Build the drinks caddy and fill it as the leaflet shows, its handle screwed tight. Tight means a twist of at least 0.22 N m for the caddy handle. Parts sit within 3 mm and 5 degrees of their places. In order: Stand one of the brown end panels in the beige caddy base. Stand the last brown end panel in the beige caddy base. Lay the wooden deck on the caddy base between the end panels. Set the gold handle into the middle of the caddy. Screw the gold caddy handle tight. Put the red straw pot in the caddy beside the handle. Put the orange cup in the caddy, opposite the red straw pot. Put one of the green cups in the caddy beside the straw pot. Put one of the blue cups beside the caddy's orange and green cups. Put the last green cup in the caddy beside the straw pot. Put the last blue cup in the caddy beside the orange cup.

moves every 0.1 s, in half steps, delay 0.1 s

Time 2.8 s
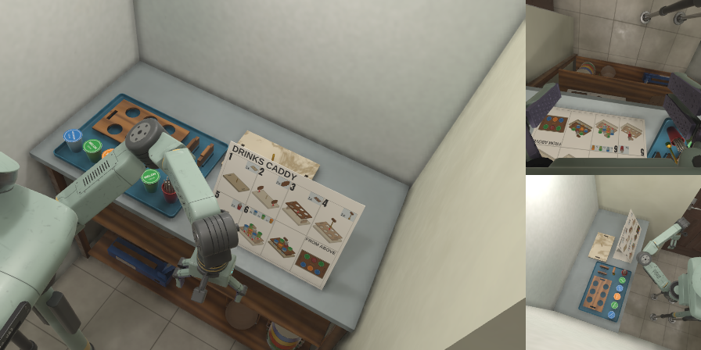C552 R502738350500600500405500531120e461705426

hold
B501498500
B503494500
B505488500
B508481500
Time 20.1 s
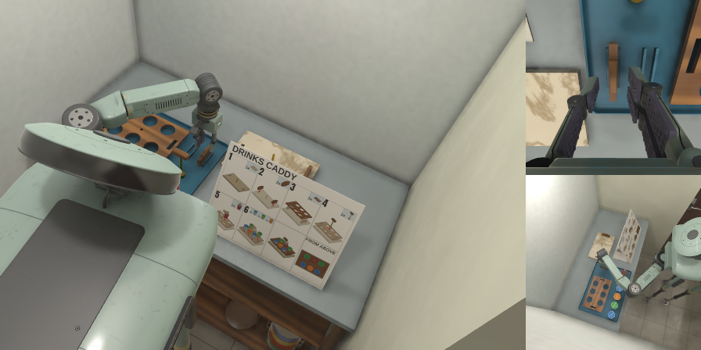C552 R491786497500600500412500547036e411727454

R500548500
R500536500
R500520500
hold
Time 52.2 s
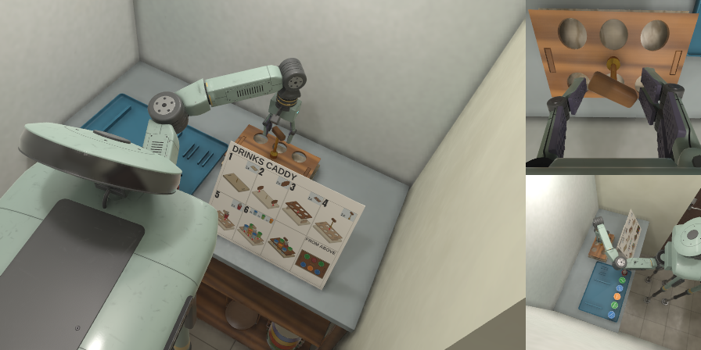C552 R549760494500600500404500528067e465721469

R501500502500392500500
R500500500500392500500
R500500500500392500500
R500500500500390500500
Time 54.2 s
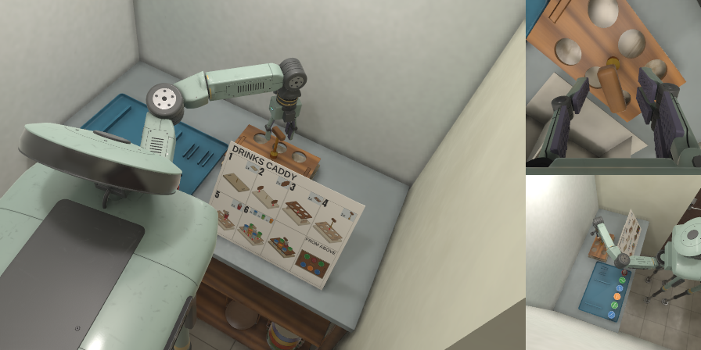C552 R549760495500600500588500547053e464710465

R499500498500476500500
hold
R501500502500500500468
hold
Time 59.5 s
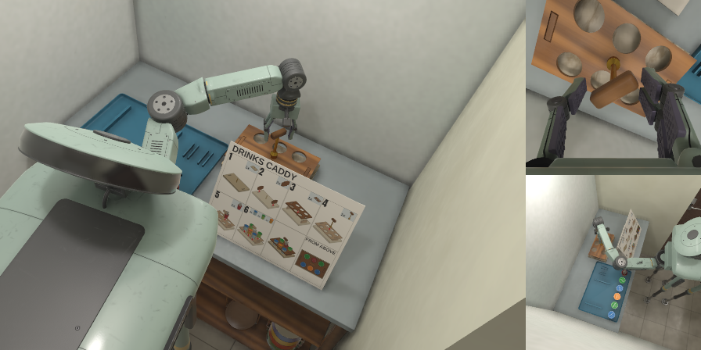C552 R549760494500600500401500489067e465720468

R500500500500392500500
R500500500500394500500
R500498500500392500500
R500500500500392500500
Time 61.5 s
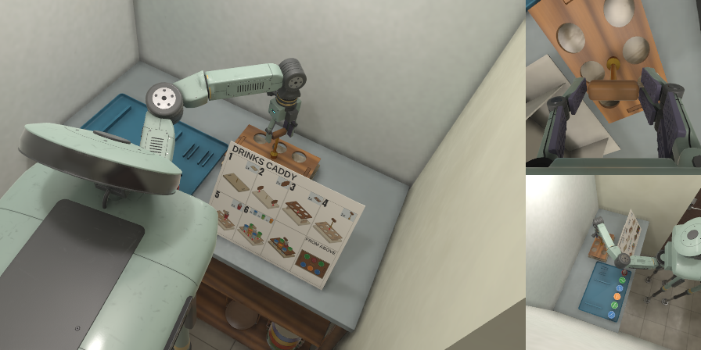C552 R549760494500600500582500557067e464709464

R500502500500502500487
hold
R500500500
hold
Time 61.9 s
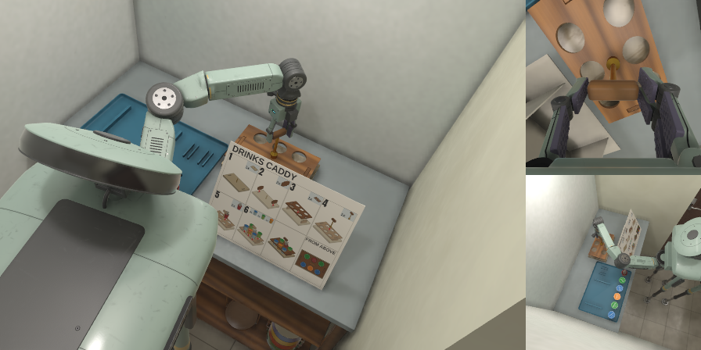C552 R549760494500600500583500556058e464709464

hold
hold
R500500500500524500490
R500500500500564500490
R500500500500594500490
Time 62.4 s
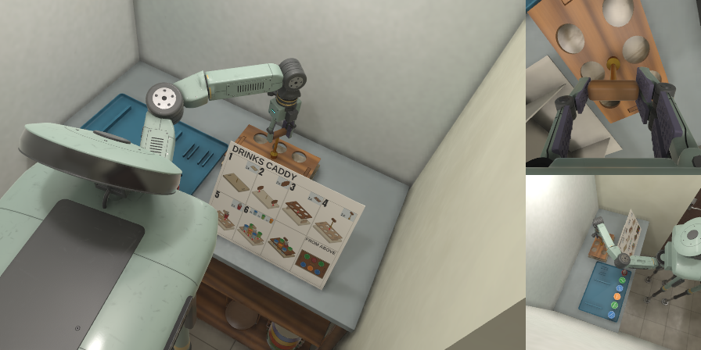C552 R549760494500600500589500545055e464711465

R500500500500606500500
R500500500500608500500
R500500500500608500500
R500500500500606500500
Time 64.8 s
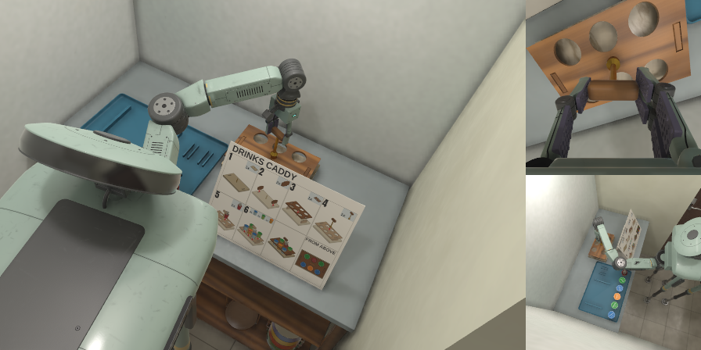C552 R549761494500600500443500582055e465723469

hold
R500500500500500500510
R500500500500500500508
hold
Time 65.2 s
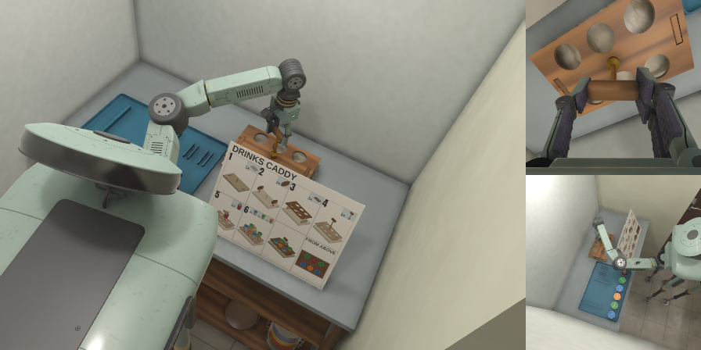C552 R549761494500600500444500583056e465723469

hold
R500500500500492500504
R500500500500456500500
R500500500500418500500
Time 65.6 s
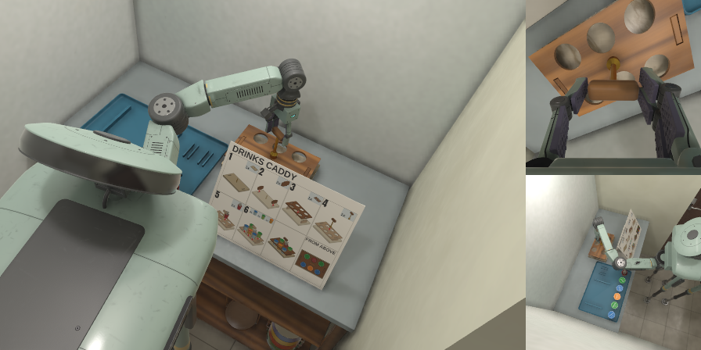C552 R549761494500600500439500579066e465723469

R500500500500398500500
R500500500500390500500
R500500500500392500500
R500500500500392500500
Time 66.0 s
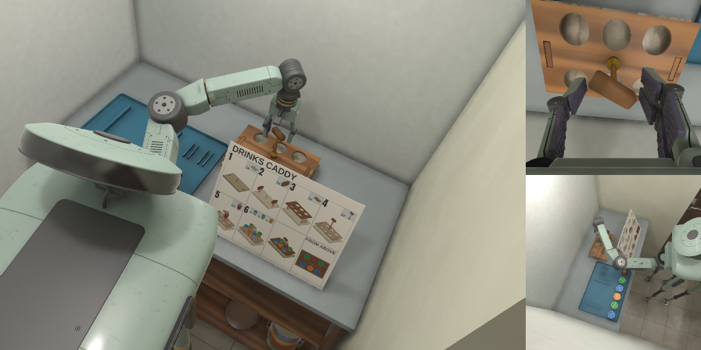C552 R549761494500600500404500528067e465721468

R500500500500394500500
R500500500500394500500
R500500500500394500500
R500498500500392500500
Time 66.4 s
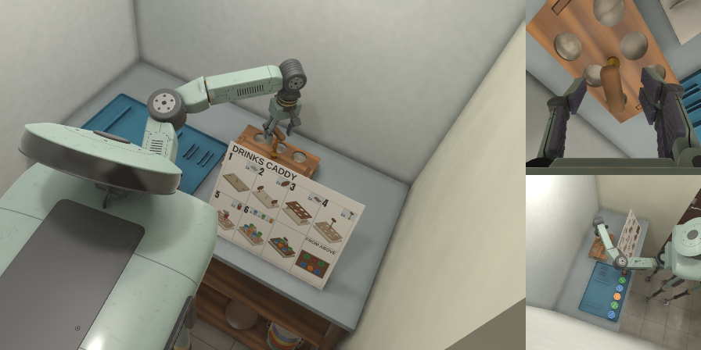C552 R549761494500600500413500451067e465718468

R500500500499394498500
R500500500499392498500
R500500500500392500500
R500500500500392500500
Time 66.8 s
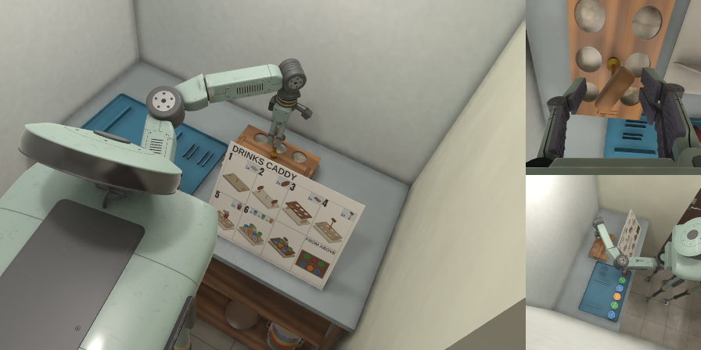C552 R549761494500600500472500404067e464714466

R500498500500394500500
R500500500500402500500
R500500500500434500500e502496499
R500500500
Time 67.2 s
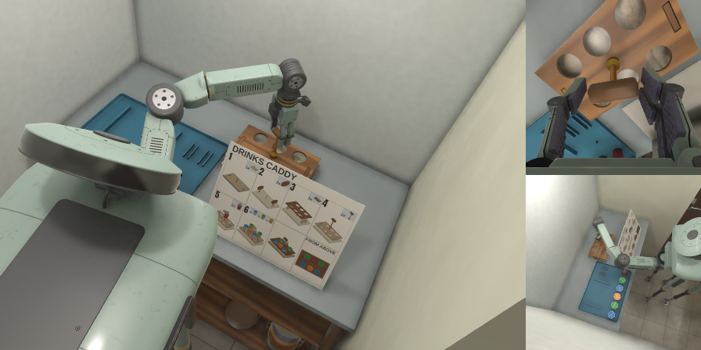C552 R549761495500600500547500412067e464710465

hold
R498500501500500500487
hold
R500500500
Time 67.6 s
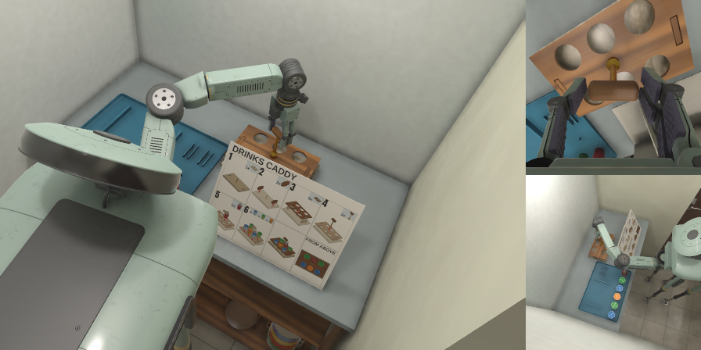C552 R549761495500600500557500418064e464711465

hold
R500500500500508500490
R500500500500540500490
R500500500500576500490
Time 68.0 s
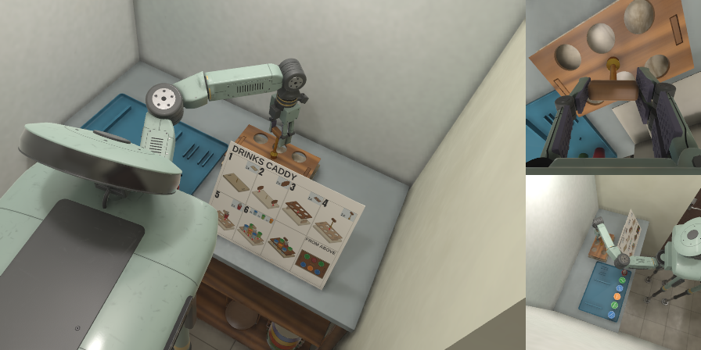C552 R549761494500600500555500416055e464711465

R500500500500594500500
R500500500500600500500
R500500500500598500500
R500500500500598500500
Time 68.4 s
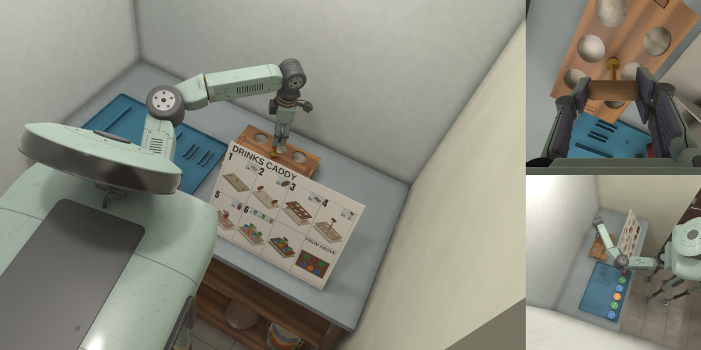C552 R549761494500600500487500401055e464715467

R500500500500598500500
R500500500500598500500
R500500500500600500500
R500500500500598500500
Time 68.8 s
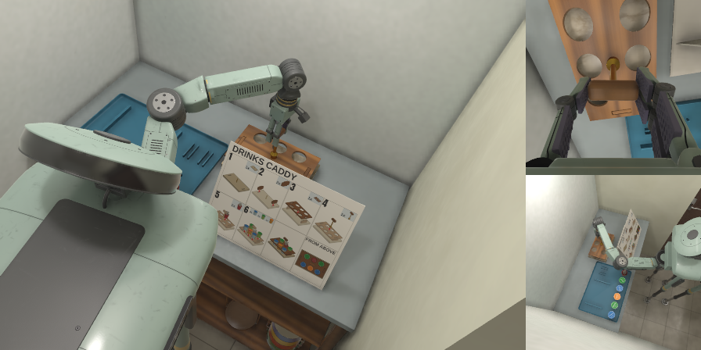C552 R549761494500600500431500427055e464718468

R500500500500596500500
R500500500500596500500
R500500500500588500500
R500500500500578500500
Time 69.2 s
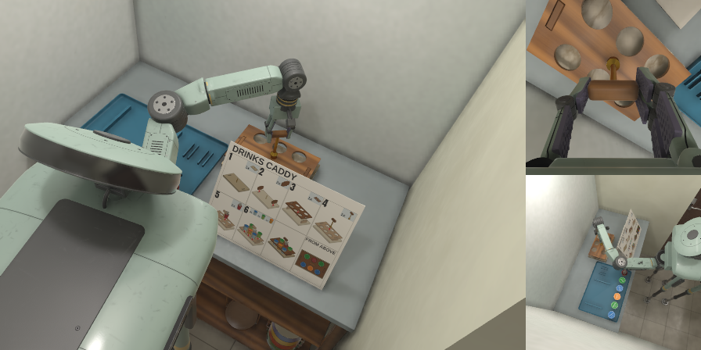C552 R549761494500600500400500490055e465721468

R500500500500574500500
R500502500500568500500e500500500
R500502500500544500500
hold
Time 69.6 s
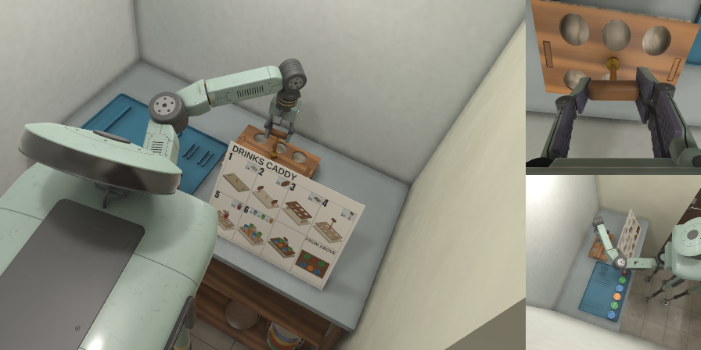C552 R549761494500600500409500542055e465722469

hold
hold
R500500500500504500515
hold
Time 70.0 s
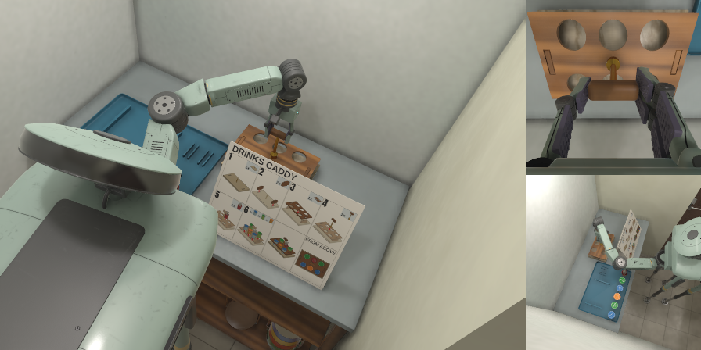C552 R549761494500600500412500548055e465722469

hold
hold
hold
hold
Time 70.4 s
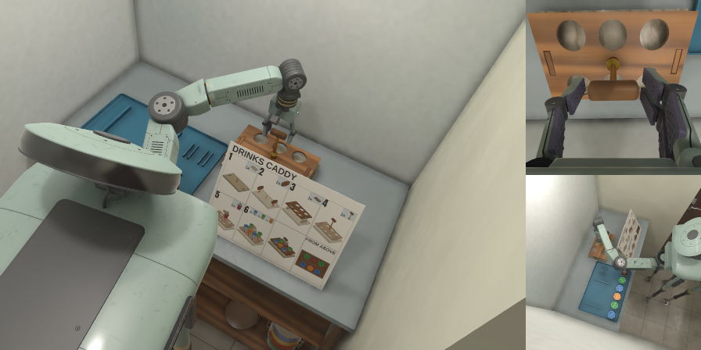C552 R549761494500600500413500549070e465722469

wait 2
R500480500
R500458500
R493442498500498500500
R481442494500494500500
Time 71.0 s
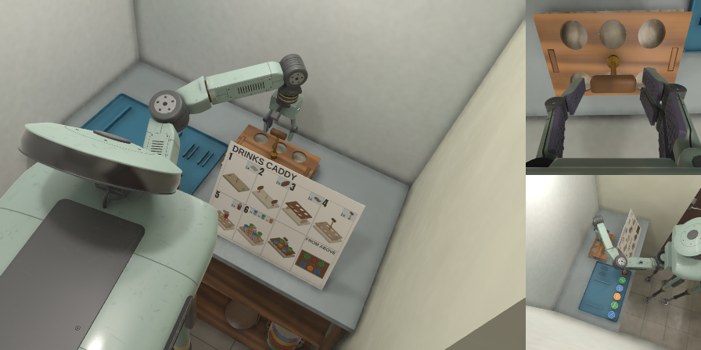C552 R548753494500600500413500549070e466718468

R458452487502482499500
R438458479502472499504
R425470473502466499500
R420482470502462499500
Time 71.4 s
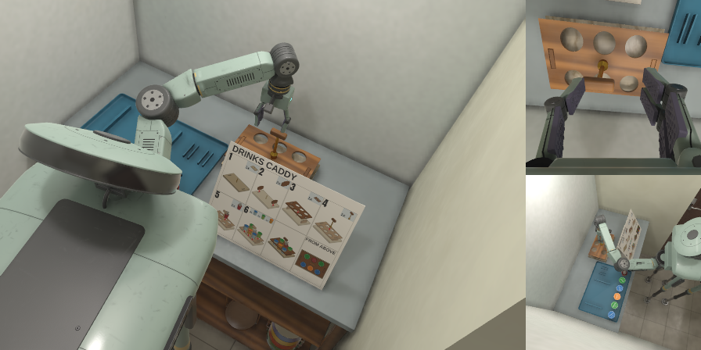C552 R539745491500600501407500536073e459714466

R417494467502462499500e411484480
R417500467502462499500
R416506465502462499500
R420512464500462500500
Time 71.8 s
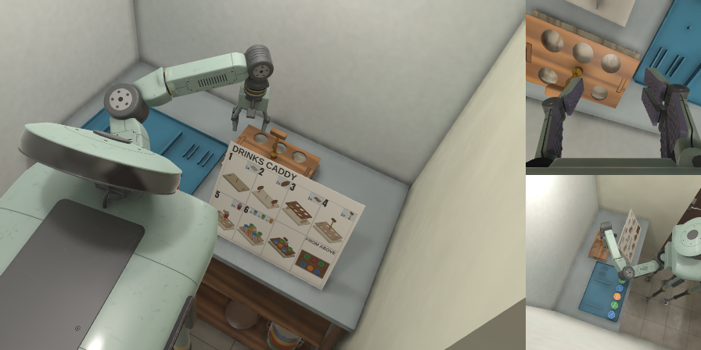C552 R521744484501600504400500509074e440711462

R420516464500462500500
R423520465501462502500
R424524463501462502500
R423526461501462502500
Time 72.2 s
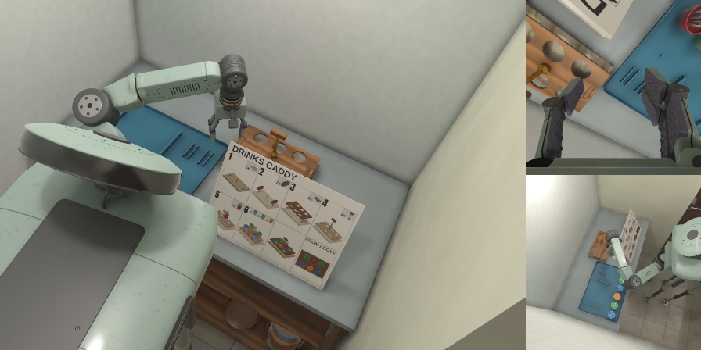C552 R502748476499600506403500477074e418711453

R426528462501464502500
R428530461501464502500
R429534461501462502500
R429536461501462502500
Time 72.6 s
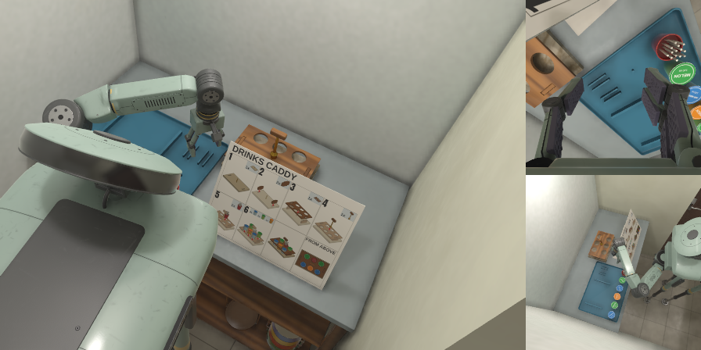C552 R487754467497600507413500451074e403712442

R432538462501464502500
R431542460501462502500e444506435
R438544460501464502500
R442544461501466504500
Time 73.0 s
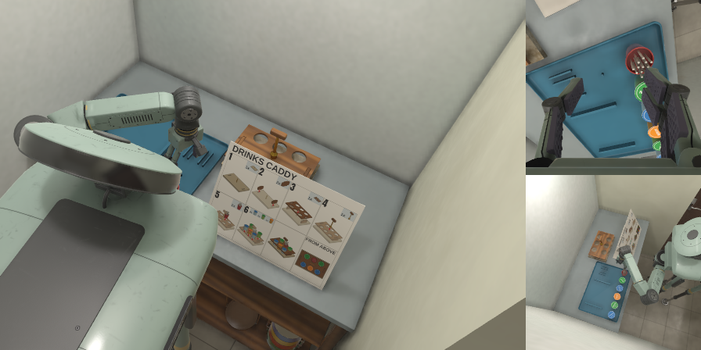C552 R473763459494600507429500430074e391714429

R455540469501476502500
R472530480501488502500
R486518490
R496506495498498501500
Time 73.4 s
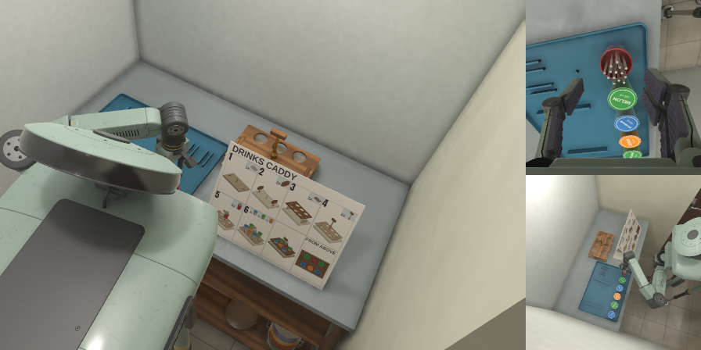C552 R466770454492599507438500422074e386717421

hold
hold
R500522500
R500546500
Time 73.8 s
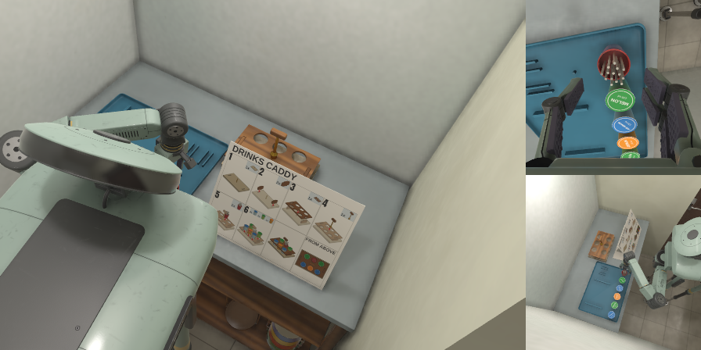C552 R466772454492599506438500421074e385718422

R500560500
R500562500
R500552500
R499538498
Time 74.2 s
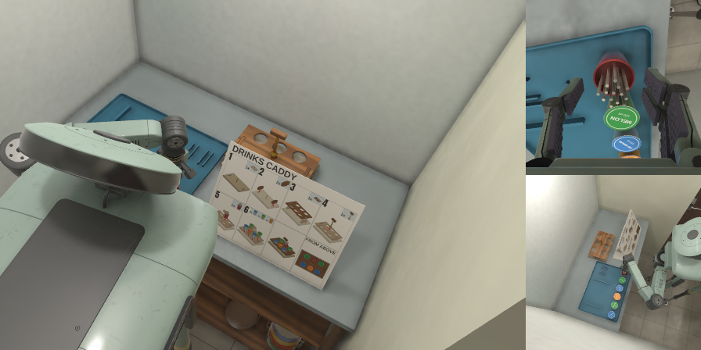C552 R466783454492599506438499422074e385722423

R500520500
R500506500
hold
R500500500500500500477
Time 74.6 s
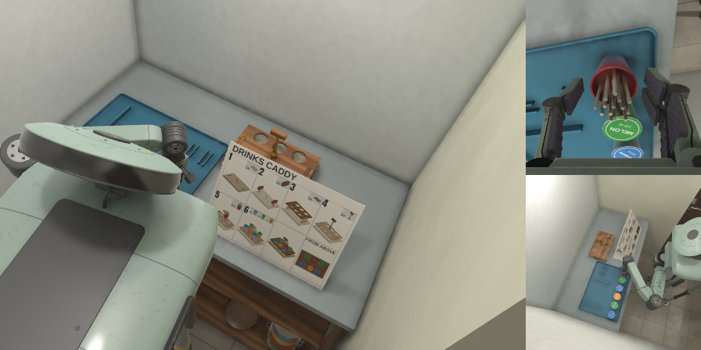C552 R466787454492599506438500422074e384724424

R500500500
hold
hold
hold
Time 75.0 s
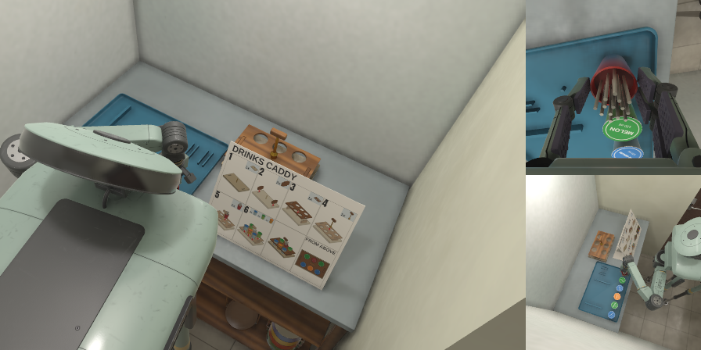C552 R466787454492599506438500421053e384724424

hold
hold
R500500500500500500497
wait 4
R501476502
R504450505500496500500
R513426519502486499500
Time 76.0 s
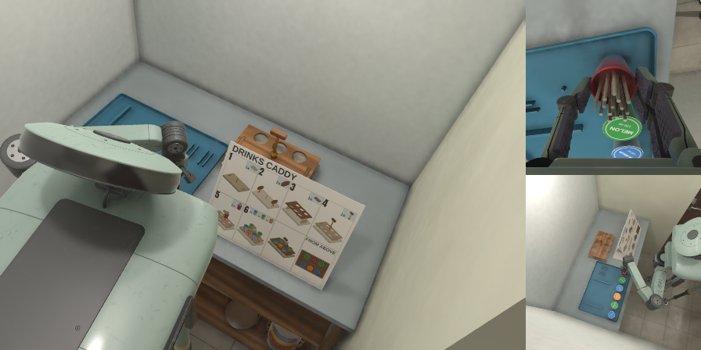C552 R466785454492599506438500422053e385723424

R522420535500474500500
R534426550500466500500
R544436561500462500500
R551448567500460500500e563466559
